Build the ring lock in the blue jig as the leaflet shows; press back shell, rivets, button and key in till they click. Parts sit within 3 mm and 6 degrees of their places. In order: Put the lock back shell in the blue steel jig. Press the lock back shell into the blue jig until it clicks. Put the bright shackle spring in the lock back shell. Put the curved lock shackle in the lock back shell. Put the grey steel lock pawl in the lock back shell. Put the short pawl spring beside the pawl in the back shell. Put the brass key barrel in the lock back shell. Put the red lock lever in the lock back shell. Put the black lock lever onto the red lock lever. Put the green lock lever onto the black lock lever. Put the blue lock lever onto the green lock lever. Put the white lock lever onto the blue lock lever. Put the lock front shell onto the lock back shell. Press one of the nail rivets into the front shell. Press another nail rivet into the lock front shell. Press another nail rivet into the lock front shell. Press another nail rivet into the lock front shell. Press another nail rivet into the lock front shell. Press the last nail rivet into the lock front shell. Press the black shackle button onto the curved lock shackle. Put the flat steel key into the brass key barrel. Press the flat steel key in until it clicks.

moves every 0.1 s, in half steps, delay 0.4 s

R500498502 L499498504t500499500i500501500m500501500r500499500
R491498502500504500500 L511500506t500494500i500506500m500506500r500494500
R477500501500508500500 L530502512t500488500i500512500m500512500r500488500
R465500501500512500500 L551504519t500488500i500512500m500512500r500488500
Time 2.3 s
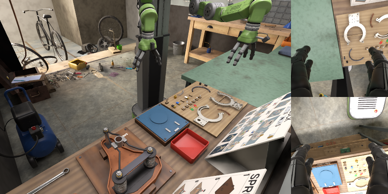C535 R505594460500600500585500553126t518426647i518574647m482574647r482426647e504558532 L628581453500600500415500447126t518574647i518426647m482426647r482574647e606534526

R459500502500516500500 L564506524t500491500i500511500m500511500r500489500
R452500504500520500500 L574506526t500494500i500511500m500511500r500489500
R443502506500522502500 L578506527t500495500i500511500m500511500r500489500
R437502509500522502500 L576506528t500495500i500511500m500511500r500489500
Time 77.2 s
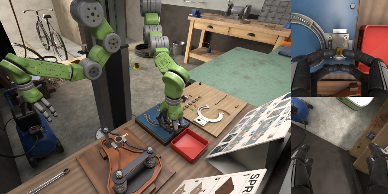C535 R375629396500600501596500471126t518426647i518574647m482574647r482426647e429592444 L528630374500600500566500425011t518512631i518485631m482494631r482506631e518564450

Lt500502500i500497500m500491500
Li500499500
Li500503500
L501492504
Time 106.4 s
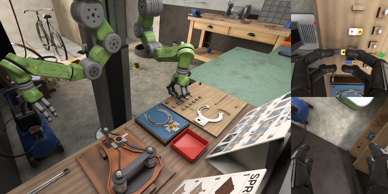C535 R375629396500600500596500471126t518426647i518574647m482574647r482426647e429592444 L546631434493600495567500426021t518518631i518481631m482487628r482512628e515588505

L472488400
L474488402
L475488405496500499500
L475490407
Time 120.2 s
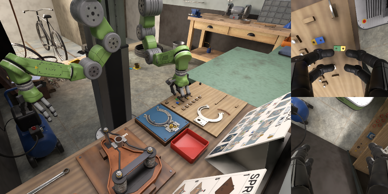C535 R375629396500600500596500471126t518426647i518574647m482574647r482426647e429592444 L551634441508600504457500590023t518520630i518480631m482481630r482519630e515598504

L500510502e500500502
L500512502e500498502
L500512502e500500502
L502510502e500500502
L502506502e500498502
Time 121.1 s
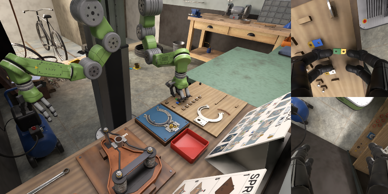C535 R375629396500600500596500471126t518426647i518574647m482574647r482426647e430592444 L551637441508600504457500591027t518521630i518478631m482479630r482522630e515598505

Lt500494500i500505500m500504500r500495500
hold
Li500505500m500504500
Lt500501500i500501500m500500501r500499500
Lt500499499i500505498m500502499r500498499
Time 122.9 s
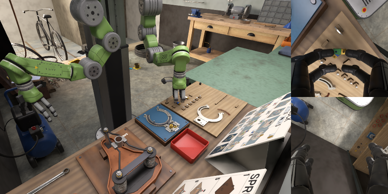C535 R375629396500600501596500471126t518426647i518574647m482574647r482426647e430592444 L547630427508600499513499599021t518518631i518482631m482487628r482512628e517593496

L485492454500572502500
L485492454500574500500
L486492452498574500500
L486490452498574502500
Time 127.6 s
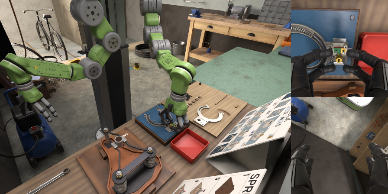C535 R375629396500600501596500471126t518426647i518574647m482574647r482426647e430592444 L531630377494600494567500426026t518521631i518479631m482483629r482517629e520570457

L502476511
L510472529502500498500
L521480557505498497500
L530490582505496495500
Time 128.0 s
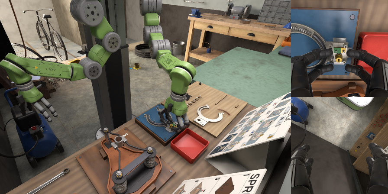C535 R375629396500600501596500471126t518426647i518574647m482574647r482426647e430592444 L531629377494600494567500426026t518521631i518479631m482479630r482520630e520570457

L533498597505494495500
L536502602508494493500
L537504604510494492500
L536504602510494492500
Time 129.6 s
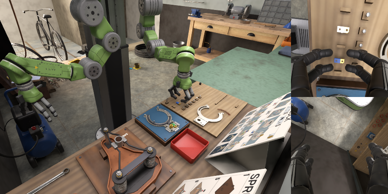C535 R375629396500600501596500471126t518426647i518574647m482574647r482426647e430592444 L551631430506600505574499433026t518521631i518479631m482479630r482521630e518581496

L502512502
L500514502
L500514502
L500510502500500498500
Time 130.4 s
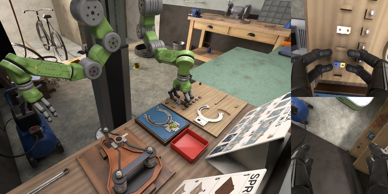C535 R375629396500600501596500471126t518426647i518574647m482574647r482426647e430592444 L551635430506600507574500433028t518522631i518478631m482478630r482522630e518583496

Lt500494500i500506500m500505500r500495500
hold
Lm500505500
Lt500497500i500504500m500504500r500496500
Lt500501499i500503498m500503498r500497498
Lt500500498i500504497m500505497r500495497
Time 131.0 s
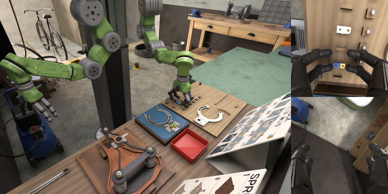C535 R375629396500600501596500471126t518426647i518574647m482574647r482426647e430592444 L551636430506600507574500433023t518519631i518480631m482480630r482520630e518584496

hold
hold
hold
hold
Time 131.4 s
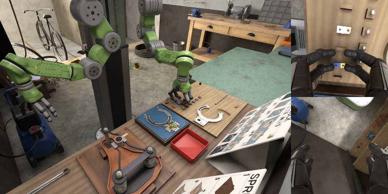C535 R375629396500600501596500471126t518426647i518574647m482574647r482426647e430592444 L551635430506600507574500433015t518516630i518485630m482482631r482518631e518583496

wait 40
L500492500
L498480498
L494472482
L487472456500502500500
L481474433500504500500
L478480420500506500500
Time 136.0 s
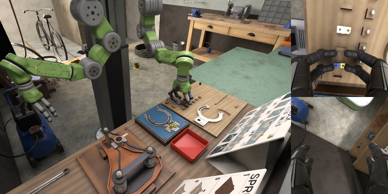C535 R375629396500600501596500471126t518426647i518574647m482574647r482426647e430592444 L551635430506600507574500433012t518516629i518487628m482482631r482518631e518583496

L475484413500506502500
L474484409498506502500
L474482411498506500500
Re500502500 L475484415498506500500e499456428
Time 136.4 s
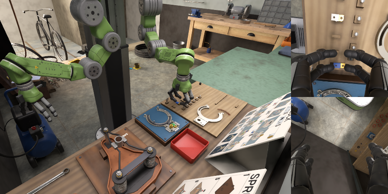C535 R375629396500600500596500471126t518426647i518574647m482574647r482426647e430592444 L548629421507600507573500432012t518516629i518487628m482482631r482518631e519580488

L478488422
L480494432496504501500
L484502448
L489512465496502499500
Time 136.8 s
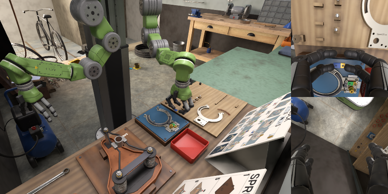C535 R375629396500600501596500471126t518426647i518574647m482574647r482426647e430592444 L543626401506599508570501428012t518516629i518487628m482482631r482518631e520574470

L495514483
L499508496
hold
hold
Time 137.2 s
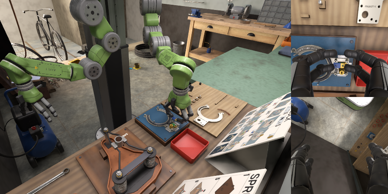C535 R375629396500600501596500471126t518426647i518574647m482574647r482426647e430592444 L538625386506600508568501426012t518516629i518487628m482482631r482518630e520566457

hold
hold
L502502502
L501506504
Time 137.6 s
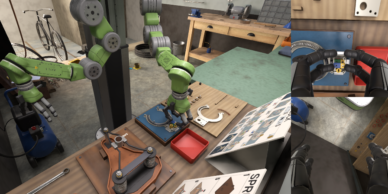C535 R375629396500600500596500471126t518426647i518574647m482574647r482426647e430592444 L537627383507600507567500426012t518516629i518487628m482482631r482518630e520566455

L501506504
L500506502
L500506502
Lr500495498
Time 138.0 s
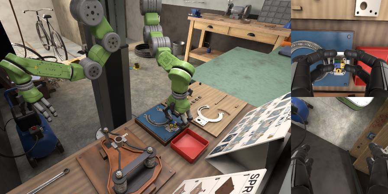C535 R375629396500600501596500471126t518426647i518574647m482574647r482426647e430592444 L538628383507600506567500426012t518516629i518487628m482482631r482518630e520566455

hold
L500500502
hold
hold
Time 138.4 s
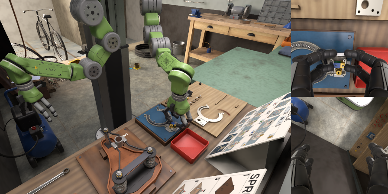C535 R375629396500600501596500471126t518426647i518574647m482574647r482426647e430592444 L538630383507600506567500426012t518516629i518487628m482481631r482518630e520567455

hold
L501498504t500501501i500498501m500504498r500497499
Lt500503501i500494502m500500499r500500499
Lt500505501i500492502m500498500r500502500
Lt500504501m500497500r500503500
Li500496501
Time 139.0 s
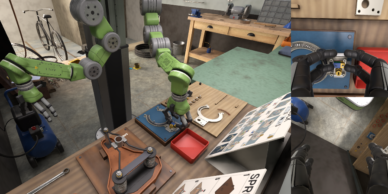C535 R375629396500600501596500471126t518426647i518574647m482574647r482426647e430592444 L538630383507600506567500426012t518516629i518487628m482481631r482518630e520567455

hold
hold
L500496502
L502486509500500502500
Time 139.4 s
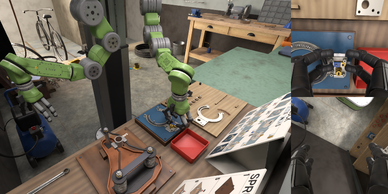C535 R375629396500600501596500471126t518426647i518574647m482574647r482426647e430592444 L538630383507600506567500426024t518520630i518480630m482480630r482520630e520567455

L508474520497498504500
L519476547492496507500
L529486574490492510500
L539494594489488512500
L542498603487486516500
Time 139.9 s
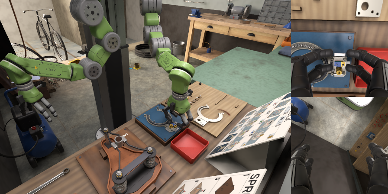C535 R375629396500600501596500471126t518426647i518574647m482574647r482426647e430592444 L538628384506600506567500426025t519521631i518479631m482479630r482521630e520567456

L542502603484486517500
L541502605482486517500
L542502603485486515500
L540502600485486515500
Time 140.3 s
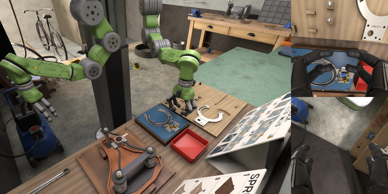C535 R375629396500600501596500471126t518426647i518574647m482574647r482426647e430592444 L545625400498600497572499431025t518521631i518479631m482479630r482521630e522574471

L536506589487488512500
L531512576490492508500
L521522554494494507500
L512526531497496504500
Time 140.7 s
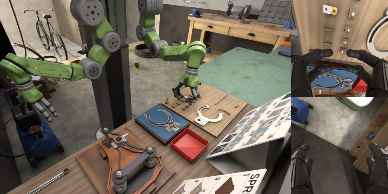C535 R375629396500600501596500471126t518426647i518574647m482574647r482426647e429592444 L555625424486597481580499441025t519521631i518479631m482479630r482521630e522584498

L505518513
L501506504500500500500
L500500502
hold
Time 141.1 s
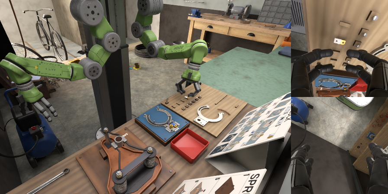C535 R375629396500600500596500471126t518426647i518574647m482574647r482426647e429592444 L559628435483595474583500445025t519521631i518479631m482479630r482521630e519586506

hold
hold
hold
L500502500
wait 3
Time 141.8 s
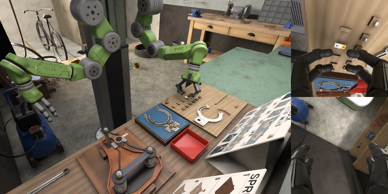C535 R375629396500600500596500471126t518426647i518574647m482574647r482426647e429592444 L560630436483595474583500445025t519521631i518479631m482479630r482521630e519587507

L501502504t500502500i500498500m500499500r500501500
L501506504500498500500
L502510502
L502510502
L500510502
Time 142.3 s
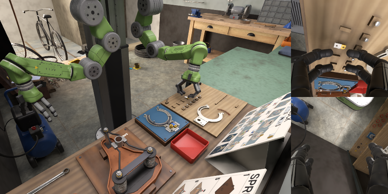C535 R375629396500600500596500471126t518426647i518574647m482574647r482426647e429592444 L560630436483595474583500445025t519521631i518479631m482479630r482521630e519587507

L500510502
L500508502
L500506502
hold
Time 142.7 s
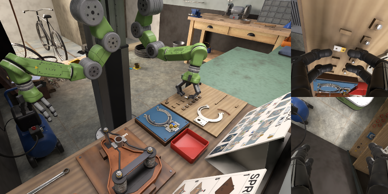C535 R375629396500600500596500471126t518426647i518574647m482574647r482426647e429592444 L560633436483595474584500445029t519523631i518477631m482478631r482522630e519588507

hold
hold
Lt500494500i500505500m500505500r500495500
hold
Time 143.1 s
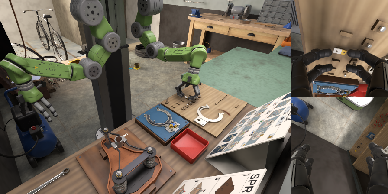C535 R375629396500600500596500471126t518426647i518574647m482574647r482426647e429592444 L560634437483595474584500445029t519523631i518477631m482478631r482522630e518589508

Li500505500m500505500r500495500
Lt500502500i500501500m500502500r500498500
Lt500500499i500504498m500502499r500498499
Lt500498498i500506497m500504498r500496498
L498492498t500496499i500506498m500505498r500495498
L495478493500502500500t500496498
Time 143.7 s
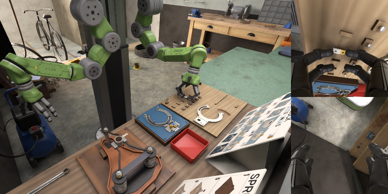C535 R375629396500600500596500471126t518426647i518574647m482574647r482426647e429592444 L560634437483595474584500445022t519519631i518480631m482482631r482518630e518589508

L489470475500504500500t500496499i500505499m500503499r500497499
L476472450500506500500m500503499r500498499
L466480429500508500500t500501502i500499502m500499502r500502502
L458484416500510502500t500500501i500497502m500497502
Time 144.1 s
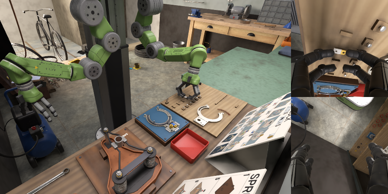C535 R375629396500600500596500471126t518426647i518574647m482574647r482426647e429592444 L560634436483595474584500445018t519518630i518484629m482486629r482514629e518589507

L461488422498510502500t500500501r500503502
L478492457
hold
hold
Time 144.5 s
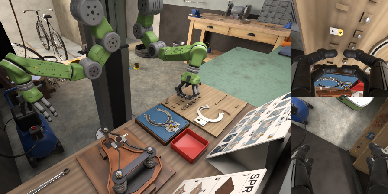C535 R375629396500600500596500471126t518426647i518574647m482574647r482426647e429592444 L555628426482595475581500442011t518515629i518488629m482488628r482512628e521586501

hold
L506502518500500500500t500505500i500495500m500494500r500506500
L515504536t500507500i500493500m500493500r500507500
L521506554500502500500
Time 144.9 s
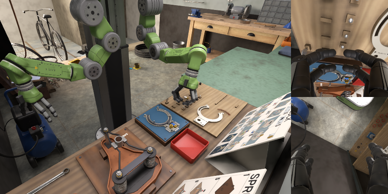C535 R375629396500600501596500471126t518426647i518574647m482574647r482426647e429592444 L550627415481595476578500438013t519515630i518485630m482485630r482515630e523585494

L525508565
L527508565500502500500
L525508558
L519506547502502500500
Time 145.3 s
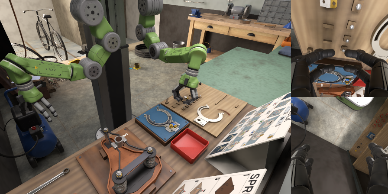C535 R375629396500600501596500471126t518426647i518574647m482574647r482426647e429592444 L551627419481595476579500438021t518519630i518482630m482482630r482519630e522586497

L515506536
L508502520
hold
L500500502
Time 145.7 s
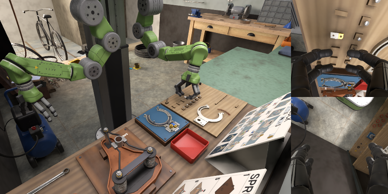C535 R375629396500600500596500471126t518426647i518574647m482574647r482426647e429592444 L557629432480595475578500437027t519522630i518478630m482479630r482522630e520587504

hold
hold
L502502500
L502508500498502498500
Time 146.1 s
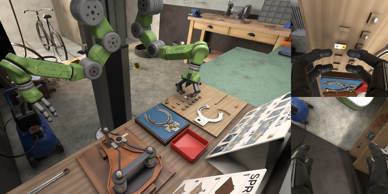C535 R375629396500600500596500471126t518426647i518574647m482574647r482426647e429592444 L559630437480595476577500436027t519522630i518478630m482478630r482522630e520587506

L502512502
L502512502500500500500
L500510500
L500512502
L500510502
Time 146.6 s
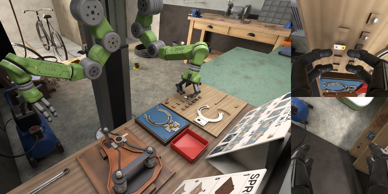C535 R375629396500600500596500471126t518426647i518574647m482574647r482426647e429592444 L559631437480595476577500436027t519522630i518478630m482478630r482522630e520587506

L500506502
hold
L500500502
hold
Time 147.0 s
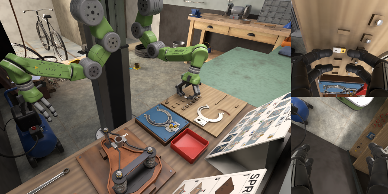C535 R375629396500600500596500471126t518426647i518574647m482574647r482426647e429592444 L559634437480595476577500436027t519522630i518478630m482478630r482522630e519588506

hold
hold
Lt500499500
Lt500494500i500505500m500505500r500495500
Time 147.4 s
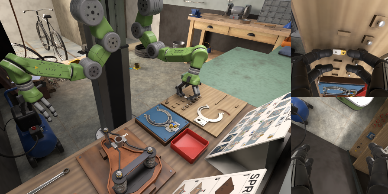C535 R375629396500600500596500471126t518426647i518574647m482574647r482426647e429592444 L559635437480595476577500436027t519522630i518478630m482478630r482522630e519588506

hold
hold
Lt500502500i500501500m500500501r500499500
Lt500500499i500504498m500502499r500498499
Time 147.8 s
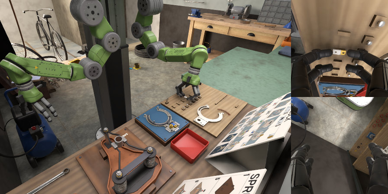C535 R375629396500600500596500471126t518426647i518574647m482574647r482426647e429592444 L559635437480595476577500436027t519522630i518478630m482478630r482522630e519588506

Lt500498498i500506497m500504498r500496498
L498490498t500496498i500506497m500505497r500495498
L495476493i500506498
L487470473500502500500
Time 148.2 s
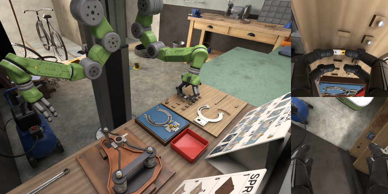C535 R375629396500600500596500471126t518426647i518574647m482574647r482426647e429592444 L559634437480595476577500436021t519518631i518481631m482483630r482517630e519588506

L474474448500504500500m500501500
L464480427500504500500
L460486416500506500500
L458486409498508500500
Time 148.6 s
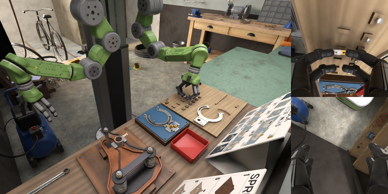C535 R375629396500600500596500471126t518426647i518574647m482574647r482426647e429592444 L559632436481595476577500436021t519519631i518482630m482487628r482513629e520588506

L456486407498506500500
L456488409498506500500
L456488409498508502500
L458486409498508502500
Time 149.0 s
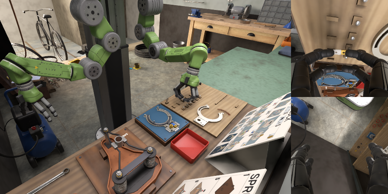C535 R375629396500600500596500471126t518426647i518574647m482574647r482426647e429592444 L551628419480595478574500433021t519519631i518482631m482488628r482512628e523585494

L457486411498506500500
L460490418496504499500
L466494429496504499500
L476504448
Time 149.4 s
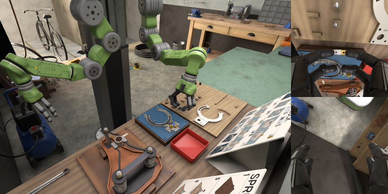C535 R375629396500600501596500471126t518426647i518574647m482574647r482426647e429592444 L542626400478595479571501429021t519518631i518482631m482488628r482512628e525582482

L485514466
L491516484498500502500
hold
L502500502498500500500
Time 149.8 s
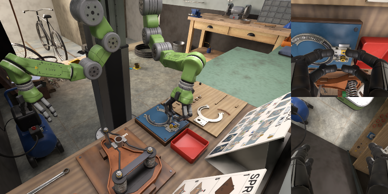C535 R375629396500600501596500471126t518426647i518574647m482574647r482426647e430592444 L533624382478595480567500426021t519518631i518482631m482488628r482512628e525577467

L502498502
hold
L502500502
L502504502500498500500
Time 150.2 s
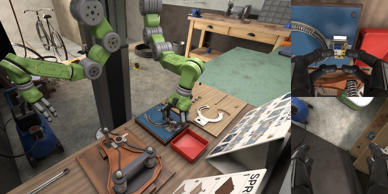C535 R375629396500600501596500471126t518426647i518574647m482574647r482426647e430592444 L531627377477595480567500426021t519518631i518482631m482488628r482512628e524576464

L501506504
L501506504
L502506502
L502504502
